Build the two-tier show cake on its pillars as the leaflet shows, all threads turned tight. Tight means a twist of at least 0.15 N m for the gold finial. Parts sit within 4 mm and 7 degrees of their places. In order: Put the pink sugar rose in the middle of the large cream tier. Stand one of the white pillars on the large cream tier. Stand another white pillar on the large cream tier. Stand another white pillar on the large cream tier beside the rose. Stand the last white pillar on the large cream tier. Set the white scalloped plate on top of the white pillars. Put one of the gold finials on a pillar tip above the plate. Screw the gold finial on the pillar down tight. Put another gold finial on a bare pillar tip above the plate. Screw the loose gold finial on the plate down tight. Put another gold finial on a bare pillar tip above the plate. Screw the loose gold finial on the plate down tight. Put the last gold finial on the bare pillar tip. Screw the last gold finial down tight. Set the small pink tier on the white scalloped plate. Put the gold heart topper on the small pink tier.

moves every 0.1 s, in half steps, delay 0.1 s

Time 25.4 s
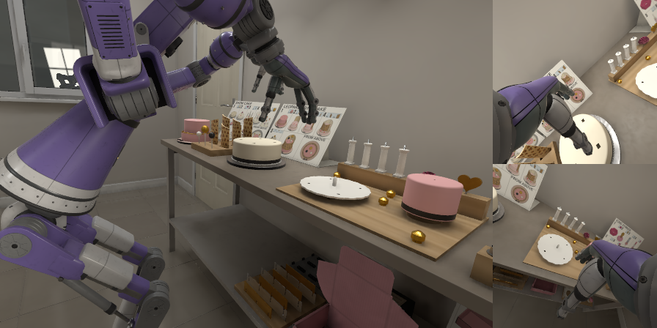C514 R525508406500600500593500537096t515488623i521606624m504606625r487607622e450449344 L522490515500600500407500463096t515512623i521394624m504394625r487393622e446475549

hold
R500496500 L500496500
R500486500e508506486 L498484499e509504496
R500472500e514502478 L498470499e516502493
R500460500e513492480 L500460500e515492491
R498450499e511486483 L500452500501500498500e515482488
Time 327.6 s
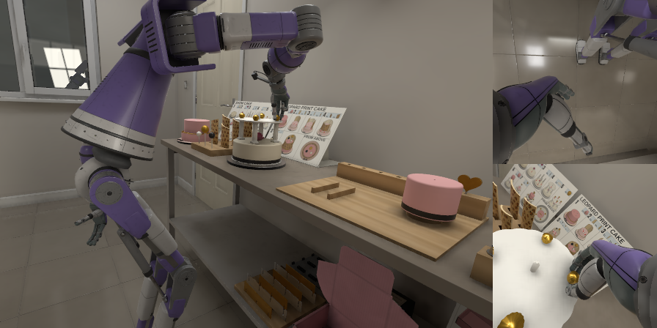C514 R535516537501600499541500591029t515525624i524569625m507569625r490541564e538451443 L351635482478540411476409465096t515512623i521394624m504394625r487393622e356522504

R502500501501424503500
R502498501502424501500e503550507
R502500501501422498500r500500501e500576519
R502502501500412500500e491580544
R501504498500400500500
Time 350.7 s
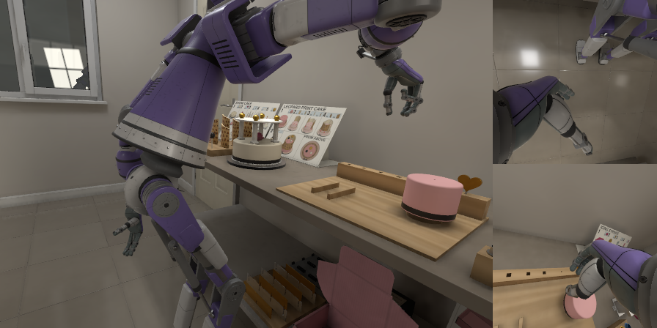C514 R610501436500600501600500502030t515524625i523569625m506570626r490540566e560456363 L394635467478540411476409466096t515512623i521394624m504394625r487393622e399522490

R538524375498482499500
R530548394498486499500
R520572430498492499500
R510588464500496500500
R505596489
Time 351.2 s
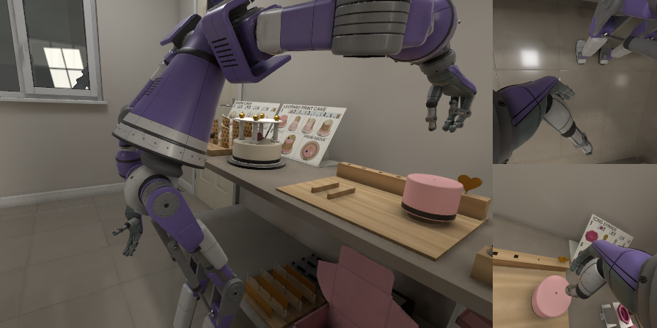C514 R619510407500600500599500516030t515524625i523569625m506570626r490540566e542471349 L394635467478540411476409465096t515512623i521394624m504394625r487393622e399522490

R501594498
R500578500498500499500
R498556499
R499528502
R500510500
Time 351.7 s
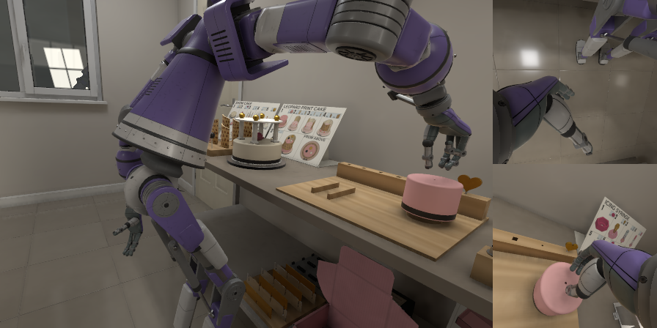C514 R620532405500600500599500517030t515524625i523569625m506570626r490540566e542470349 L394635467478540411476409466096t515512623i521394624m504394625r487393622e399522490

hold
hold
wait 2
R499498502
hold
hold
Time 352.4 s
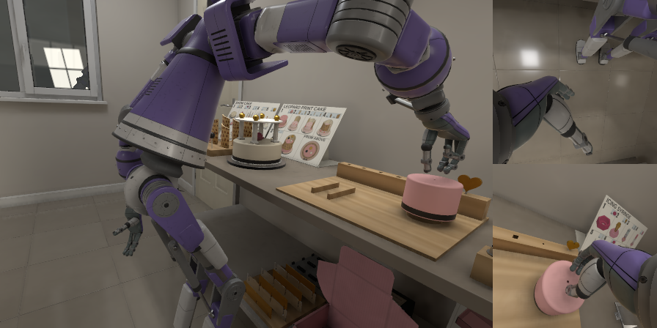C514 R620533405500600500599500516030t515524625i523569625m506570626r490540566e542470349 L394635467478540411476409466096t515512623i521394624m504394625r487393622e399522490

hold
Rt500498500i500504500
Rt500485502i501520500m500510501r500500506
Rt500462497i500540494m500529498r498509529
Rt501449486i498547487m499546491r496547548
Rt500456481i497538484m498548483r494576536
Ri498523486r498578508
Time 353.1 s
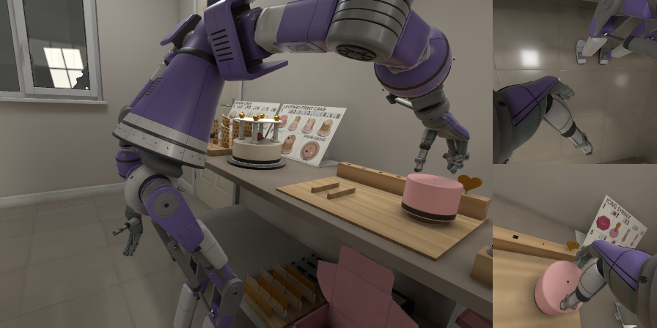C514 R620533405500600500599500516096t515489623i523607620m506598624r488550598e542470349 L394635467478540411476409466096t515512623i521394624m504394625r487393622e399522490

Rt500490491m499516490r502547490
Rr503519491
Rr501507496
R500508500t500504504i500495504m500494504r500497503
R501524503i500495505m500494505r500496504e511488505
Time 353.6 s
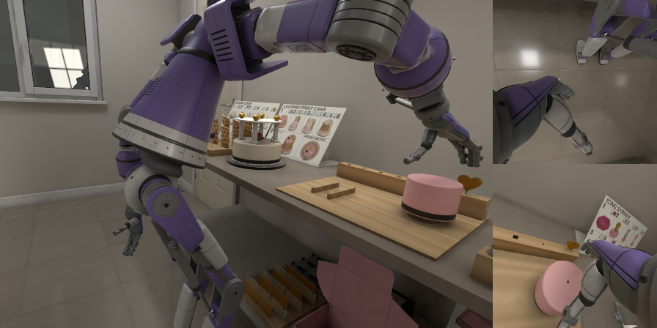C514 R620533405500600500599500516096t515464607i522630607m504631608r487630605e542470349 L394635467478540411476409466096t515512623i521394624m504394625r487393622e399522490

R502536504t500504504r500495504e516484508
R501540503t500504503i500497503m500497503r500497503e516488508
R500536500i500497503e514494508
R500528500t500502501i500498501m500498501e513492506
R500518500t500511506i499492504m500495502e507496504
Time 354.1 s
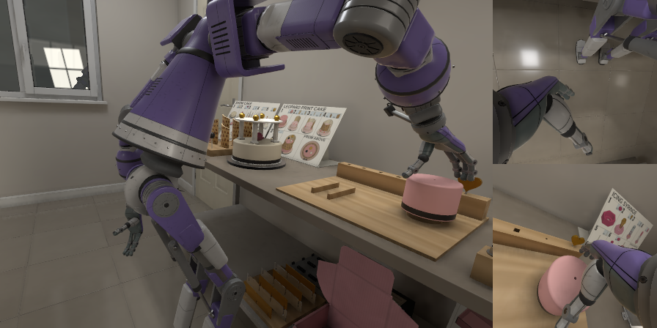C514 R620542406500600500599500516096t515470612i521623613m504623614r487624611e546467351 L394635467478540411476409466096t515512623i521394624m504394625r487393622e399522490

Rt500501501i500498501m500499500
Rt500507504i500495503m500497501
Rt500495497i500504498m500502499
hold
Rt500500501i500498502m500497503r500495504
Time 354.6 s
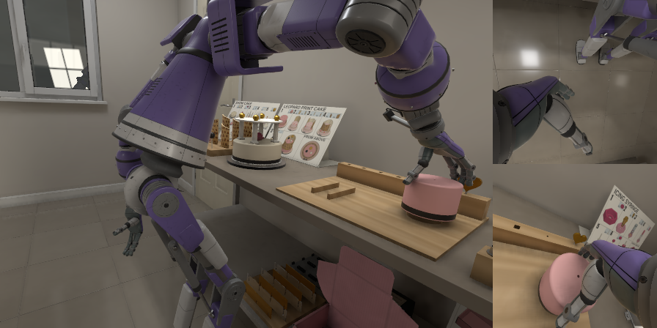C514 R620544406500600500599500516096t515476616i521618616m504620615r487623611e547467352 L394635467478540411476409466096t515512623i521394624m504394625r487393622e399522490

Rt500502501i500496503m500496503
Rt500502501i500496503m500496503r500494504
Rt500501500i500496503m500496503r500494504
Rt500502502i500496503m500496503r500494504
Rt500503502i500495503m500496503r500495503
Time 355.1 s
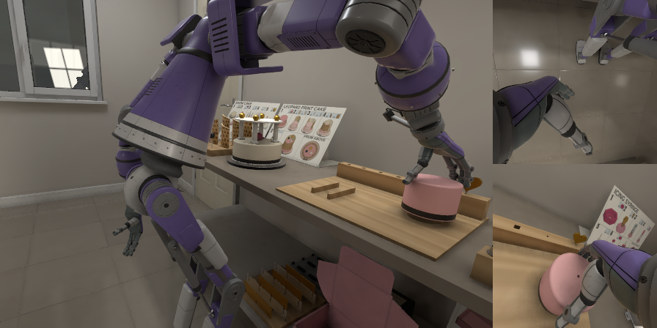C514 R620543406500600500599500516096t515476616i521616618m504616619r487615617e547467352 L394635467478540411476409466096t515512623i521394624m504394625r487393622e399522490

Rt500504502i500494503m500496503r500494503
Rt500504502i500498501m500495503r500494503
Rt500504502i500501500m500495503r500495502
Rt500502501m500495502r500495501
Rt500498499m500495502r500496500
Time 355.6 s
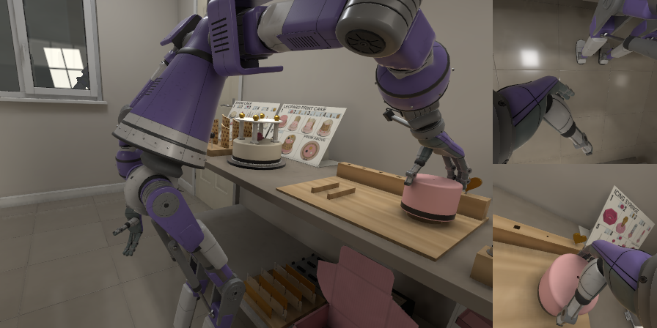C514 R620543406500600500599500516096t515480619i521612621m504610623r488607621e547467352 L394635467478540411476409466096t515512623i521394624m504394625r487393622e399522490

Rt500505502i500495502m500498500r500499500
Rt500512504i500492503m500498500r500501500
Rt500518505i500490503m500497500
R500494500t500514504m500494501r500497501
R500480500t499511502m500492501r500494502
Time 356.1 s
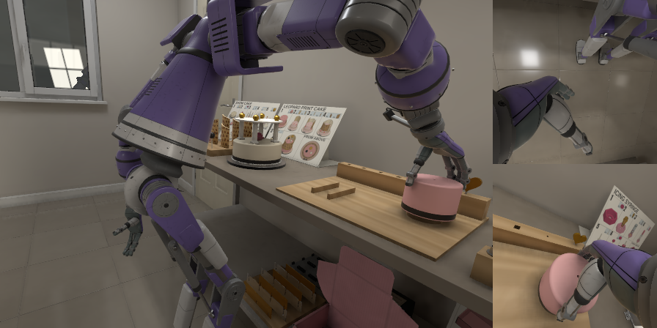C514 R620543406500600500599500516096t516485621i521612621m504611623r487607621e547467352 L394635467478540411476409466096t515512623i521394624m504394625r487393622e399522490

R502468501t498509502i499490504
R500462500
R500450500
R500432500
R502414501
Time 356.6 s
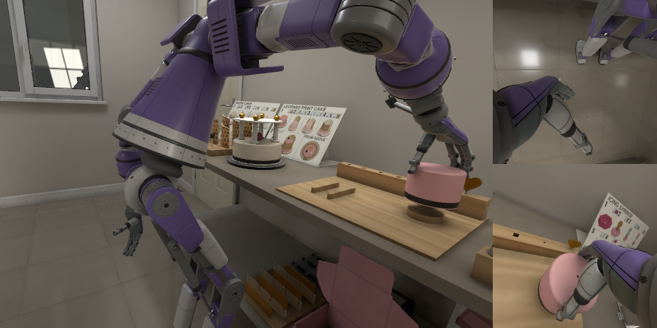C514 R620533406500600500599500516096t516485621i521612621m504610623r487606622e544467350 L394635467478540411476409465096t515512623i521394624m504394625r487393622e399522490

R500400500t496510502r501496501
R499396502
R502392501e502502504
R499392509500496500500
R492396521500490500500
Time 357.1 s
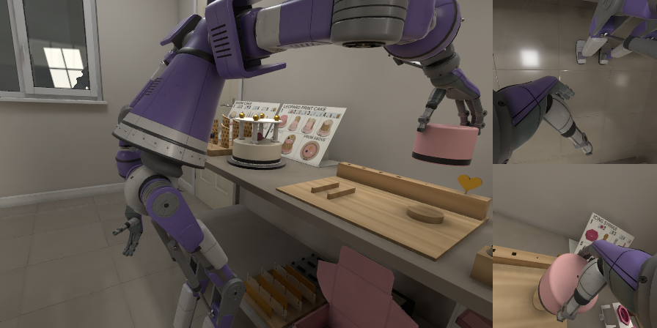C514 R620507406501600500599499517096t515484621i521612621m504610623r487606622e542467349 L394635467478540411476409466096t515512623i521394624m504394625r487393622e399522490

R481410542499484502500
R473432566499474502500
R467458580500468500500t497509502i500489504
R462478587500466500500
R460494591502466501500
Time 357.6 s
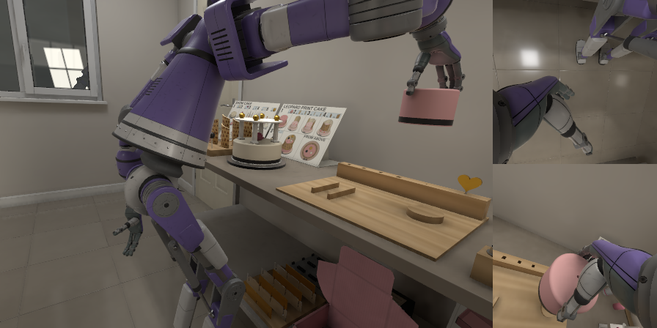C514 R613488423500600499592500540096t515484621i521612621m504610623r487606622e550462354 L394635467478540411476409466096t515512623i521394624m504394625r487393622e399522490

R458498594502464501500
R457500596500464500500
R455498595500466500500
R455498595502466501500e541478540
R453498595502466501500e541474544
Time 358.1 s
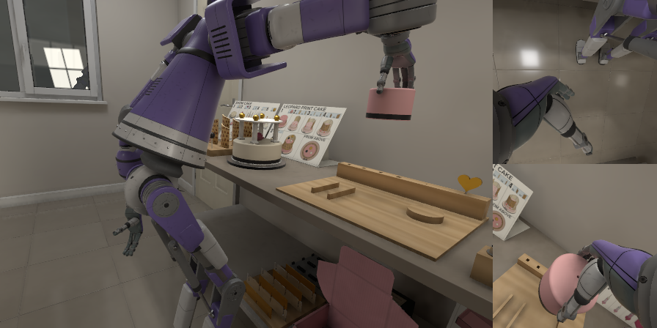C514 R602488446500600499576500565096t514484621i521612621m504610623r487606622e558458360 L394635467478540411476409466096t515512623i521394624m504394625r487393622e399522490

R452498597502468501500e541470551 Le503500499
R452500593500470500500t498508501i499489503r501495501e538472556
R448498592501470498500e540474560
R441496591502468501500e536476563
R436498588502468501500e534478566
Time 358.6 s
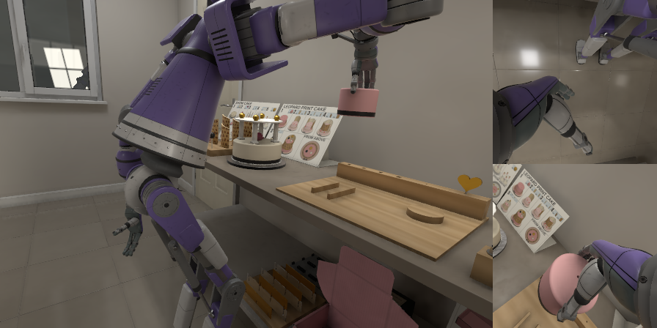C514 R589488471500600500554500584096t514484621i521611621m504610623r488606622e569451375 L394635467478540411476409466096t515512623i521394624m504394625r487393622e399522490

R435500582500470500500m501492502e530480566
R430498579502470501500e527480571
R423498575502468501500e523484569
R421496571503468499500e518482573
R418498564500470500500e515482575
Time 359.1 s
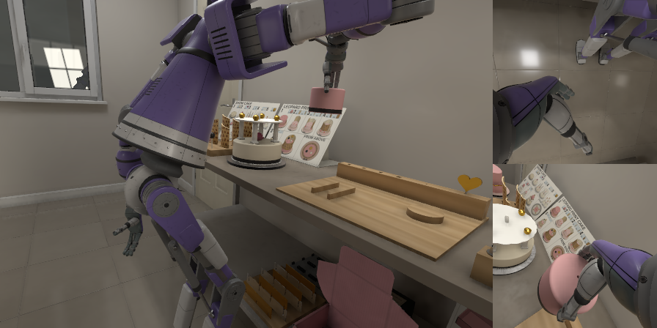C514 R568488495500600500524500597096t515484621i521611621m505610624r488606622e578445397 L394635467478540411476409466096t515512623i521394624m504394625r487393622e399522490

R418498564500472500500e511480577
R418500564502470501500
R416498568502468501500
R418498567500468500500
R419498570500468500500e493490595
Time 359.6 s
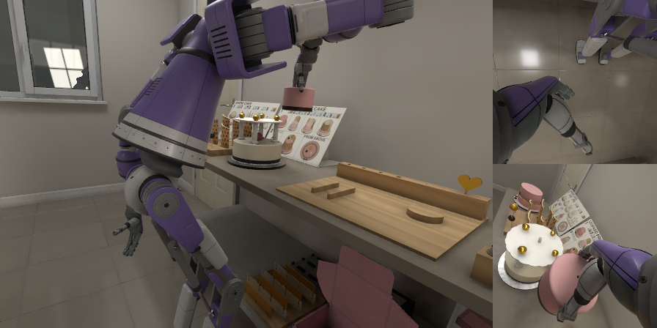C514 R545488512500600500496500600096t515484621i521611621m505610624r488606622e580441421 L394635467478540411476409466096t515512623i521394624m504394625r487393622e399522490

R424498570502468501500e486496595
R424498573502466501500e481500594
R425498576502464501500e476506596
R428496575502466501500e470510594
R426498577502466501500t499508502m500492501e463512594
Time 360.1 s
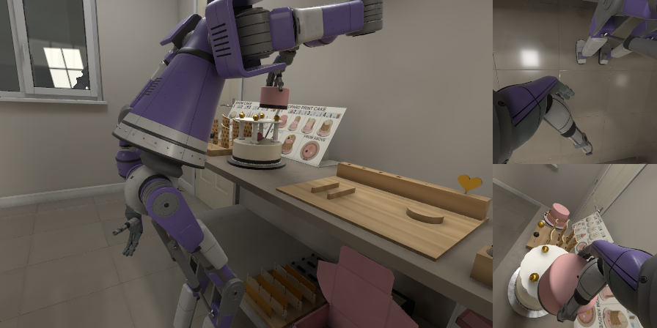C514 R527488530500600500468500595096t515484621i521611621m505610624r488606622e576441441 L394635468478540411476409465096t515512623i521394624m504394625r487393622e399522490

R439504564500472500500
R460510541500480500500
R480514521502490501500
hold
hold
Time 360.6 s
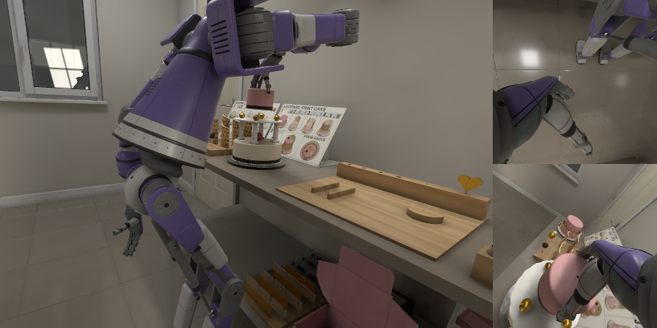C514 R515490542499600500450500587096t516484621i521610621m505610624r488605622e568445459 L394635468478540411476409466096t515512623i521394624m504394625r487393622e399522490

R501500498
hold
R500504500499500497500
R500514500498500496500
R497520501498500496500
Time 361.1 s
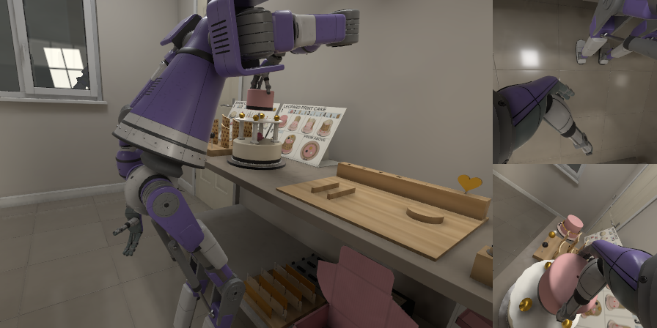C514 R515491542500600500450500587096t516484621i521610621m505610624r488605622e568445459 L394635467478540411476409466096t515512623i521394624m504394625r487393622e399522490

R499522502498500496500
R500522500
R501524498
R500526500
R502526501
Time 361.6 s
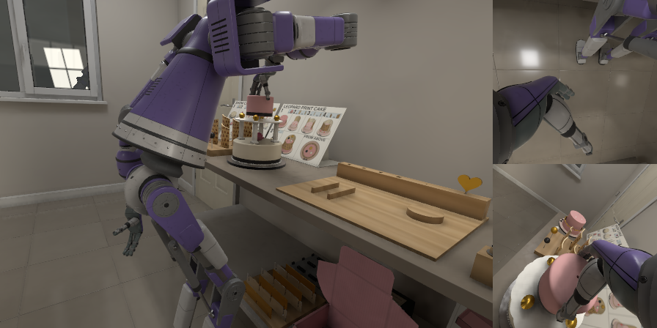C514 R515498542502600498450503587096t516484621i521610621m505610624r488605622e568447460 L394635467478540411476409466096t515512623i521394624m504394625r487393622e399522490

R502520501
hold
Rt496509501i499490503r501495501
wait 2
R500504500t498504501i500495502m500496501r500498501
Rt500500501i500501500m500501500r500501500
Rt500499500
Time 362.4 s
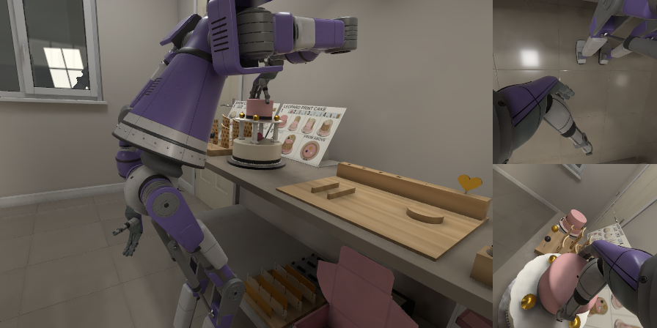C514 R515501542502600499450502587096t516484620i521610621m505610624r488605622e568450460 L394635467478540411476409465096t515512623i521394624m504394625r487393622e399522490

Rt500499499i500501499m500502499r500502500
Rt500499498i500502498m500502498r500503499
Rt499498498i500502498m500503498
Rt499493495i499509493m500510493r500508495
Rt499492495i499509494m500510492r500511492
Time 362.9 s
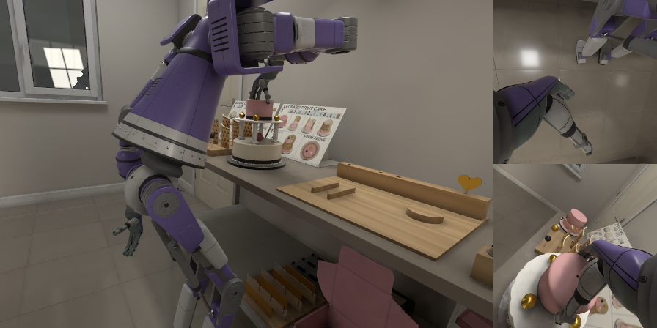C514 R515501542502600499450502587096t517480618i522614619m505613622r488609621e568450461 L394635467478540411476409466096t515512623i521394624m504394625r487393622e399522490

Ri500506496
Rt499496498m499503498r500509494
hold
hold
R500488500
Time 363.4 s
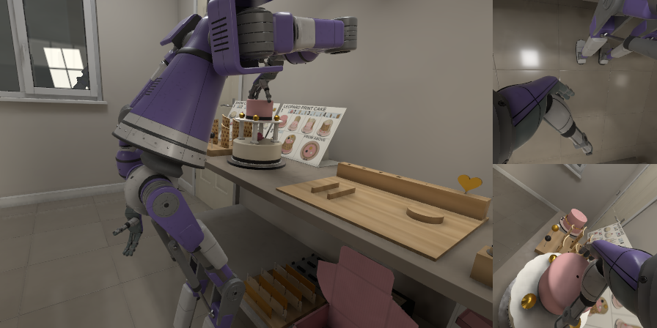C514 R515501542502600498450503587096t515472614i521622613m504623615r488622612e568450461 L394635467478540411476409466096t515512623i521394624m504394625r487393622e399522490

R500466500e497476498
R500450500
R500448500
R500460500
R500480500
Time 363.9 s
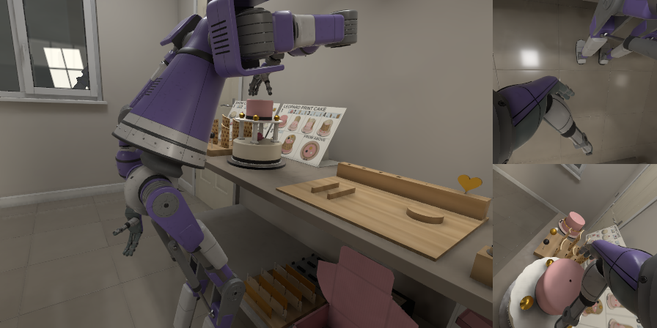C514 R515491542502600498450503587096t515471613i521622613m504623615r488623611e567444460 L394635467478540411476409466096t515512623i521394624m504394625r487393622e399522490

hold
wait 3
Rt500502501i500498502m500499500r500498501
Rt500506504i501493506m501495503r499481504
Rt501511507i502489508m502490507r500436496
Rt500514508i502487508m502486509r502424470
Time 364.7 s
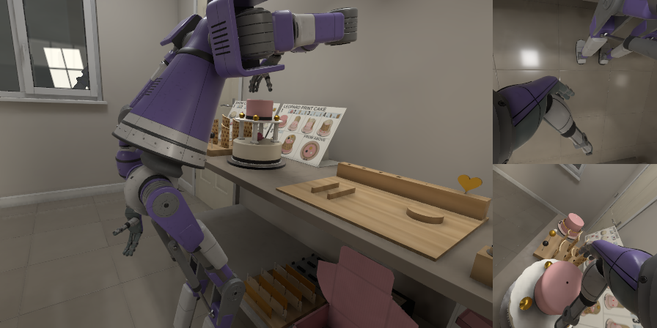C514 R515490542502600498450503587096t515474616i522618617m504620617r487610615e567444460 L394635467478540411476409466096t515512623i521394624m504394625r487393622e399522490

Rt500511506i501489506m502488507r503444453
Ri501494503m501493504r503479461
hold
Rr500499494
R501498498t500507502i500497501m500497500
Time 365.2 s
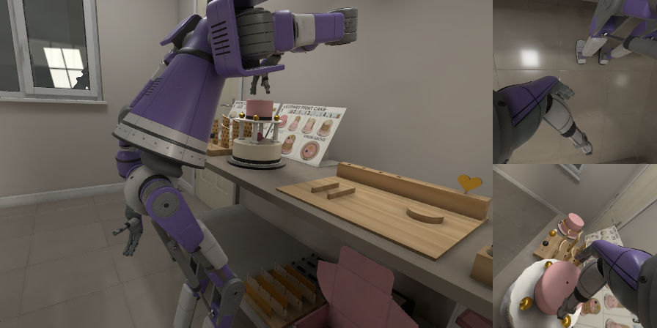C514 R515490542502600498450503587096t515487623i524605625m506607625r490541569e567444460 L394635467478540411476409466096t515512623i521394624m504394625r487393622e399522490

R509486494500502500500t500513502i500492501m500491500
R519476484500506500500t500515501i500489500m500488500r500500499
R552482454500516500500t500511500m500488500e530482441
R581494426500524500500t500509499i500496498m500488500e546486404
R605498407502530501500t500511500i500494499m500488500e550494378
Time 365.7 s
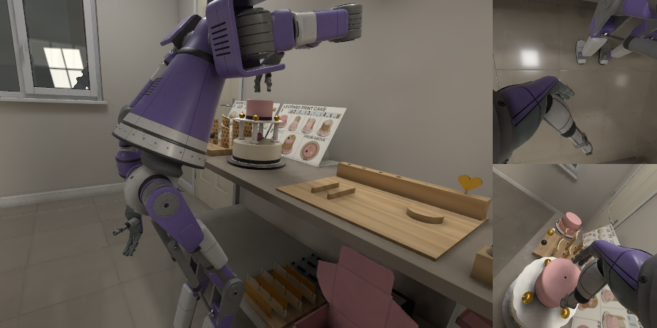C514 R520487538503600498455503589075t515503625i524592626m506594625r490540566e570442454 L394635468478540411476409466096t515512623i521394624m504394625r487393622e399522490

R611500401499532502500t500513500i500489500m500488500
R608500402499534502500t500512500i500488500m500488500
R608500402500534500500t500510500i500488500m500488500e517512370
R612500400498534499500t500508500i500488500m500495500e506512369
R611500401498532499500t500502500i500495500m500495500e495516375
